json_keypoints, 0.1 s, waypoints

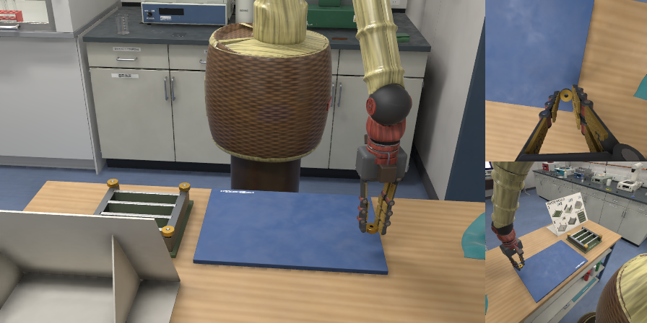R 391 -547 82, 0 0 -100, 91 41 0, 26. Base. Camera 407 -1542 749, -27 84 -48, 95 30 0
{"arm": {"points": [390.4, -546.6, 201.5, 369.9, -556.4, 81.5, 411.9, -537.8, 81.6]}, "base": [0.0, 0.0, 0.000]}

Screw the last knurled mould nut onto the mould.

{"arm": {"points": [314.4, -570.0, 239.6, 306.2, -576.2, 119.7, 321.5, -563.3, 119.6]}, "base": [-0.1, -0.3, 0.001]}
